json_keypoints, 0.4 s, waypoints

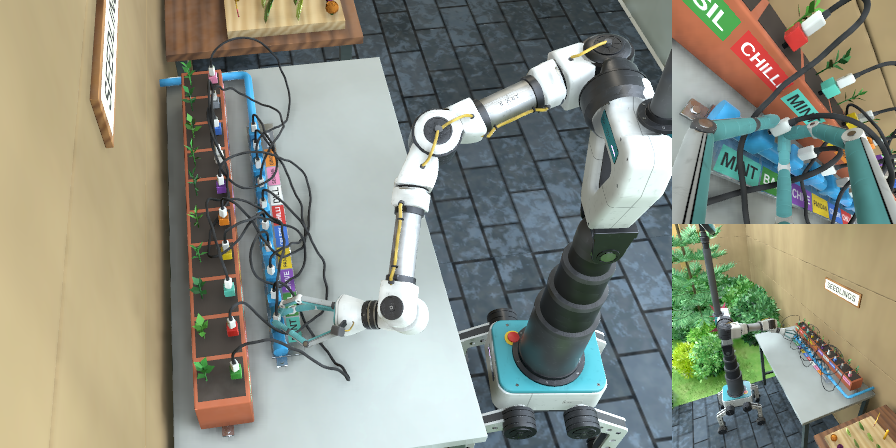R 714 165 868, 93 -18 -32, -4 -91 42, 9, tips 0 -12 198, -5 9 193, -9 6 198. Base. Camera 591 1044 2294, 0 -62 -78, -100 0 0
{"arm": {"points": [602.9, 186.8, 906.8, 714.8, 177.8, 862.0, 713.8, 151.4, 874.2], "thumb": [0.0, -12.0, 197.7], "index": [-4.9, 8.5, 193.5], "middle": [-9.5, 5.7, 197.7]}, "base": [0.0, 0.0, 0.000]}

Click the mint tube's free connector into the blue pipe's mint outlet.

{"arm": {"points": [604.3, 188.2, 911.5, 710.2, 212.2, 839.4, 711.3, 119.8, 882.2], "thumb": [0.0, 36.0, 170.7], "index": [-45.0, -25.5, 158.5], "middle": [46.5, -27.0, 154.7]}, "base": [0.0, -0.6, 0.000]}
